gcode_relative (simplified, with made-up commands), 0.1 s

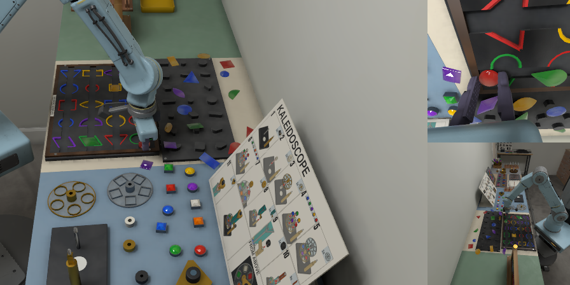R 381 -326 827, 0 1 -100, 44 90 1, 28. Base. Camera -188 -1061 1672, 56 48 -68, 71 -70 8

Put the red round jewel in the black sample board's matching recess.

G91 G1 X0.0 Y0.0 Z3.0 A0.0 B0.0 C0.0 S23.5
